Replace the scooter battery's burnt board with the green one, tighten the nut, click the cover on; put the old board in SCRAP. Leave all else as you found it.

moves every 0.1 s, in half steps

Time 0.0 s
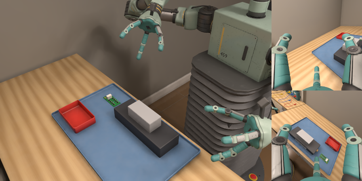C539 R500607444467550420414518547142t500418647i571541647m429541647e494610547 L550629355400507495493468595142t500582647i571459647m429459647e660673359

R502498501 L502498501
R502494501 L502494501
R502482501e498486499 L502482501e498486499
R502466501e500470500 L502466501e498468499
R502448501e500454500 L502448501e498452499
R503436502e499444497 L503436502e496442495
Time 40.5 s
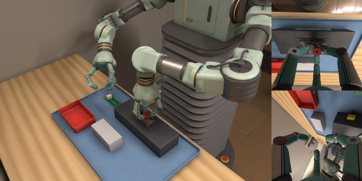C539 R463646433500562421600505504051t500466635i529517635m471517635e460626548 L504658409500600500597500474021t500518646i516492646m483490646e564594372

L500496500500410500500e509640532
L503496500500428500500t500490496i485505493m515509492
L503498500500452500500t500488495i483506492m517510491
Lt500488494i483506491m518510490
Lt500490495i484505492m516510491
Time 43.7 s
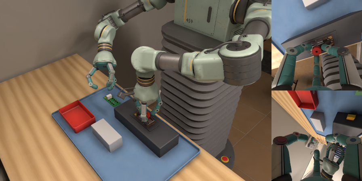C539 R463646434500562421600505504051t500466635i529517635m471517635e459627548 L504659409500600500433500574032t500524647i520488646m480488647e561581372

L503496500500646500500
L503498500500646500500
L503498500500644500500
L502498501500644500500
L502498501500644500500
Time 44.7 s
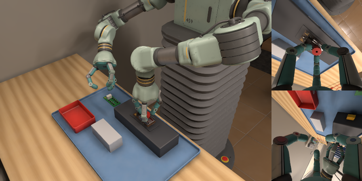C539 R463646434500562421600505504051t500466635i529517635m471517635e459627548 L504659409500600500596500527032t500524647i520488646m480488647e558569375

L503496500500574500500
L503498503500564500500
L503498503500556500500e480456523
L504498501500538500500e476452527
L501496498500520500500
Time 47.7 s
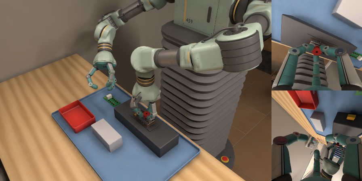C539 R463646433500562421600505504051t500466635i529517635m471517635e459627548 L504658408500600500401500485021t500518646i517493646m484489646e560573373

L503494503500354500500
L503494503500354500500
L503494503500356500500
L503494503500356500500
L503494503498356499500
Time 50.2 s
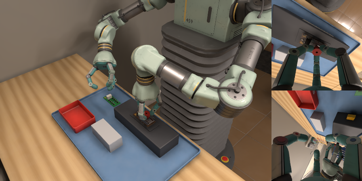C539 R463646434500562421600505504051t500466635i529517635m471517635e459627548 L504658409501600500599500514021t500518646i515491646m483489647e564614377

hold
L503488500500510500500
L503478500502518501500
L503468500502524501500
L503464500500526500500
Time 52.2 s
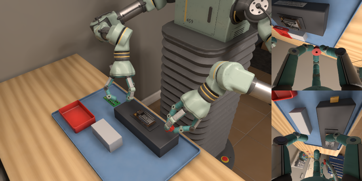C539 R484651420500590456600503505051t500466635i529517635m471517635e457614508 L525647380435576493573559466021t500517646i516491646m484488647e630619371

R575510451545500500500e538426358 L538496456491510535500t500492496i488503495m514509492
R570510453545500500500 L528496468493508526500
R569510454544500501500 L518496479496506520500
R562510459540500500500 L509496489
R556508463534500500500
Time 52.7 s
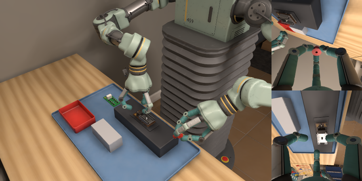C539 R499654410500599487600501506051t500466635i529517635m471517635e467601480 L530647373422562494559570460021t500517646i516491646m484489647e646615376

R542506473524500500500
R530502484517500499500 L500496503
R517500493
hold
R502498501502500501500
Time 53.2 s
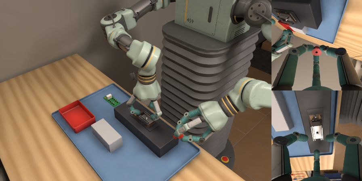C539 R505655406500600500600500506051t500466635i529517635m471517635e475598470 L530646373422562494559570460021t500517646i516491646m484489647e647615376

hold
Lt500492497m515508492
hold
hold
hold
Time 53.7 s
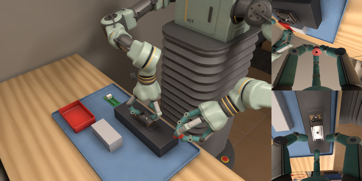C539 R505655406500600500600500506051t500466635i529517635m471517635e475598470 L530646373422562494559570460021t500517646i516491646m484488647e647615376

R499496504 L500496506
R498496506 L499494507
hold
L499496504
hold
R500498503
hold
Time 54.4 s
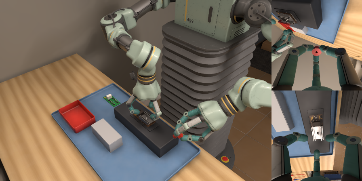C539 R504655406500600500600500506051t500466635i529517635m471517635e475598470 L530646373422562494559570460021t500517646i516491646m484488647e646615376

R500506503
R502518504498498499500
R502534504
R499546504
R499548504
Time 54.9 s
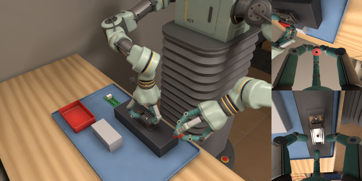C539 R504661406500600500600500507051t500466635i529517635m471517635e475601471 L530646373422562494559570460021t500517646i516491646m484488647e646615376

R500540503
R500526503
R502514504
hold
hold
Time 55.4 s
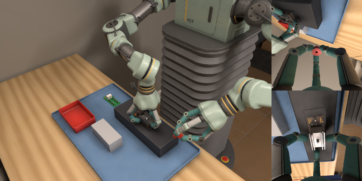C539 R505666407500600500600500507051t500466635i529517635m471517635e476605472 L530646373422562494559570460021t500517646i516491646m484488647e646615376

Rt500510498i493496498m507496498
Rt500513498i490494498m510494498
hold
Rt500494500i504502500
Rt500502498i497497497m501499499 Lm516507492
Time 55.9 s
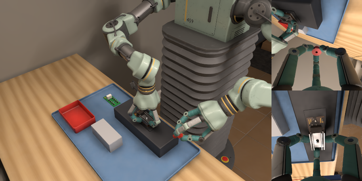C539 R505666407500600500600500507039t500472634i526516635m480512633e476605472 L530646373422562494559570460021t500517646i516491646m484488647e646615376

Rt500510496i493494495m504498497
Rt500514496i488493494m507496495
Rt500513495i488491493m510495494
R500492503i488490493
R500482503
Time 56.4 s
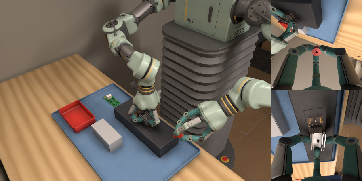C539 R504666407500600500600500507030t500476634i523518634m486509629e476605472 L530646373422562494559570460021t500517646i516491646m484488647e646615376

R502472501i489488493m505497497
R502464501
R495462509
R487464521
R468472543
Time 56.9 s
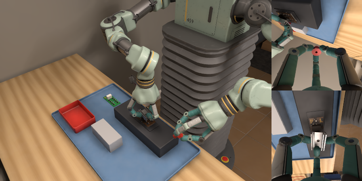C539 R503659408500600500600500507028t500477634i523519633m489507627e474601472 L530646373422562494559570460021t500517646i516491646m484488647e646615376

R447482568i491486494m499500501
R428492589 Lt500493497m515509492
R420498598
R426504592e443510591
R442514576
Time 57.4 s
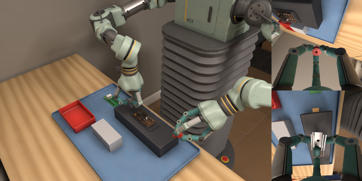C539 R489659425500600499600500507028t500477634i523519634m488507628e461600488 L530646373422562494559570460021t500517646i516491646m484488647e646615376

R460524552
R479528530i492485493m500501500
R491524513
R498516506
hold
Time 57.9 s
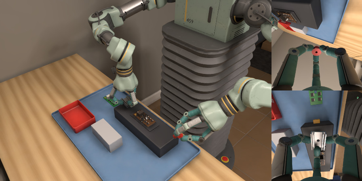C539 R485664430500600500600500507029t500477634i524518634m488508628e458604495 L530646373422562494559570460021t500517646i516491646m484488647e647615376

hold
hold
hold
R502498504497494500500
R500500506493486502500
R500510506492482501500
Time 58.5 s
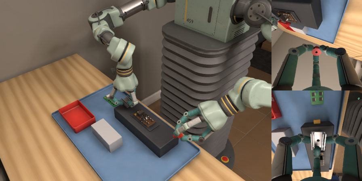C539 R485664430500600498599500511029t500477634i524518634m488508628e458604496 L530646373422562494559570460021t500517646i516491646m484488647e646615376

R499518504492484501500
R499526504494490500500
R499526504t500508495i491492496m500499500
R500518503t500503499i498496499
R500508503t500499500i501500500m499500500
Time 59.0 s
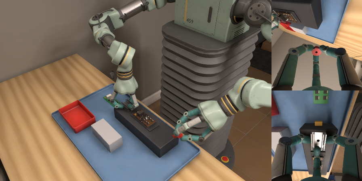C539 R485669430500600495599501517029t500477634i523519634m488507628e458608498 L530646373422562494559570460021t500517646i516491646m484488647e646615376

Rt500497500i503500500m498502500
Rt500496500i504501500m497503500
Rt500495499i504502501m496503500
Rt500491501i508503507m488507505
Rt500493501i507501506m487506506
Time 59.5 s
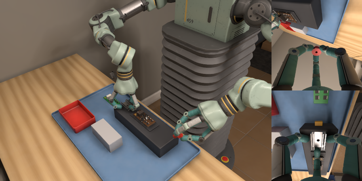C539 R485669430500600495599501517043t500468635i527520636m480513631e458608498 L530646373422562494559570460021t500517646i516491646m484488647e646615376

Rt500496501i508500506m489505505
Ri509500505
R499502504i510500505m497501501
R499490504i511501505
R499476504i512501504
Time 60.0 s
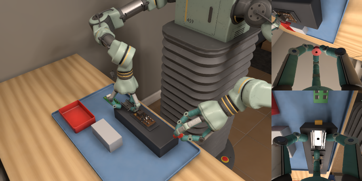C539 R485668430500600495599501517052t500466635i531518640m472516634e458607498 L530646373422562494559570460021t500517646i516491646m484488647e646615376

R502454501t500500499i512501503m499501500
R509436492i504501500
R533442468502500501500i494499495
R557460441503500500500i490498493
R576482418506500500500
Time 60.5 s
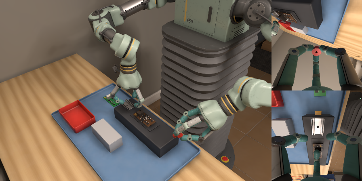C539 R490658424500600496599501517052t500466634i531518636m471517634e459601492 L530646373422562494559570460021t500517646i516491646m484488647e647615376

R583492408506500500500
R580498414506500500500
R570498426
R554498447503500500500
R538498462
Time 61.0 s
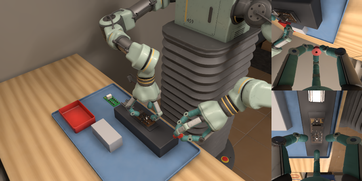C539 R505658408500600500599500517051t500466634i529517635m471517634e473599472 L530646373422562494559570460021t500517646i516491646m484488647e646615376

R523498480
hold
hold
hold
hold
R500510503 Li487503495m516509491
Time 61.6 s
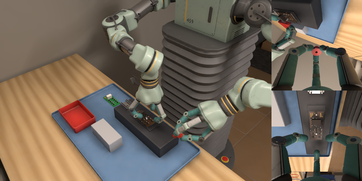C539 R507658405500600500599500517051t500466634i529517635m471517634e476599469 L530646373422562494559570460021t500517646i516491646m484488647e646615376

R497522503
R497538503
R499542504
R500540503
R500532503
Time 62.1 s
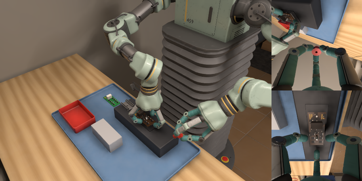C539 R507666405500600500599500517051t500466634i529517635m471517634e477604470 L530646373422562494559570460021t500517646i516491646m484488646e646615376

R500520503
hold
hold
Rt500504499i496498498m504498499
Rt500505499i496497498m504497499
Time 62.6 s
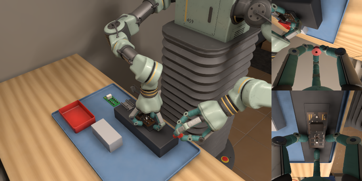C539 R507668405500600500599500517048t500468634i528516634m473516634e478605470 L530646373422562494559570460021t500517646i516491646m484488646e646615376

Rt500504499
Rt500499500i501500500m503498499
Rt500497501m505497499
Rm505497499
Rm505497500
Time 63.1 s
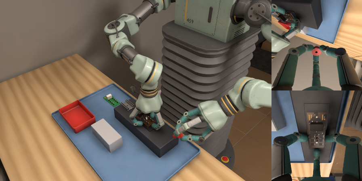C539 R507668405500600500599500517043t500467634i528516634m479512632e478605470 L530646373422562494559570460021t500517646i516491646m484488646e646615376

Rm504498500
Rm504498500
Rm504498500
Rt500501499m501500500
Rt500505497i495497498m504498497
Rt500508496i491495496m508495494
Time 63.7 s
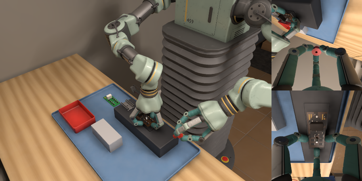C539 R507668405500600500599500517038t500469633i527515633m483510632e478605470 L530646373422562494559570460021t500517646i516491646m484488646e646615376

Rt500509496i488493494m510494492
R500496503i490494495m509495494
R499492504t500505499i494495497m508496497
R499488504t500503500i499497500m505497499
R499484504m505497498
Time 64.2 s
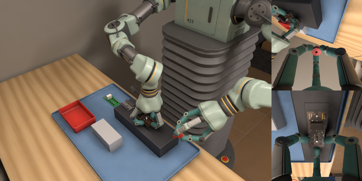C539 R507668405500600500599500517033t500472633i523515632m484509633e478605470 L530646373422562494559570460021t500517646i516491646m484488646e646615376

R499480504i498496499
R499476504
R500470503
R500470503
R500474503e504490493
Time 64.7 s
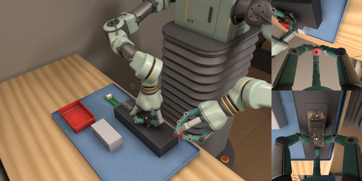C539 R507665405500600500599500517033t500471634i524515633m485509632e477603470 L530646373422562494559570460021t500517646i516491646m484488646e646615376

R500474503e502490494
R499472504e501490496
R499464504
R493458505499502502500
R472456510497508500500t500504497m503498499
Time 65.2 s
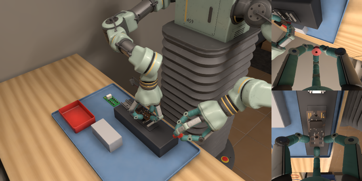C539 R506659406500600500599500516033t500471633i525514633m486509632e476601470 L530646373422562494559570460021t500517646i516491646m484488646e646615376

R444470515493514499500
R409486522490522496500
R386498528488528495500
R372504532487532494500
R368502533484534494500
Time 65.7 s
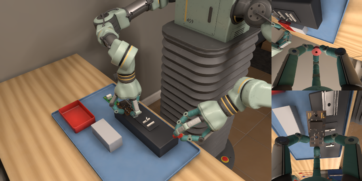C539 R486657410502600492600497499033t500471633i525514633m486509632e467601481 L530646373422562494559570460021t500517646i516491646m484488646e646615376

R368500533484534494500
R368498533484534497500
R368500533484534497500
R368500533485534495500
R366500535485534495500
